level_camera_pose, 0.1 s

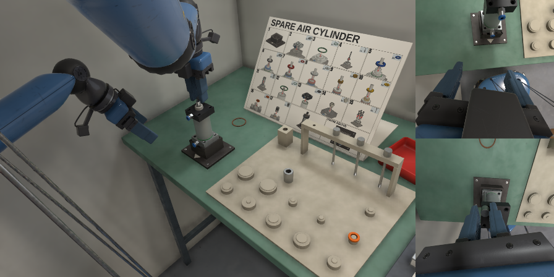R -96 458 775, 0 100 0, 83 0 -56, 21. L -237 476 679, 45 86 22, 45 0 -89, 80. Base. Camera 1431, -10 61 78, 99 15 0
R476614444500600500583500444021 L441619420545586522545500411080 B500500500

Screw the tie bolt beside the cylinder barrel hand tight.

R476614444500600500583500444003
